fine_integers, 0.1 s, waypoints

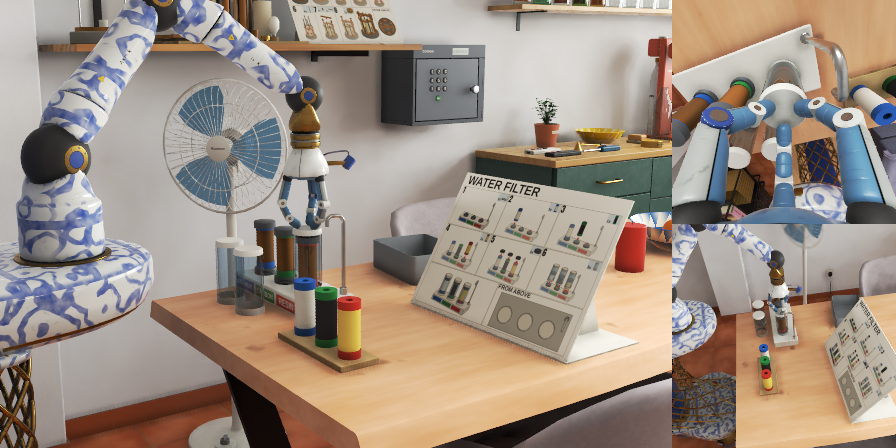R 534 -85 184, 1 -1 -100, -84 -55 0, 23, tips 0 -19 146, 17 11 146, -17 10 146. Base. Camera -535 -1350 519, 66 73 -20, 74 -67 0
53412,-8529,18354,27613,-14910,138,2327,0,-1891,14585,1675,1061,14595,-1745,1012,14570,0,0,0

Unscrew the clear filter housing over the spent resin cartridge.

53321,-8395,17513,31388,-557,65,0,0,-940,14221,549,304,14036,-621,355,14005,19,18,12
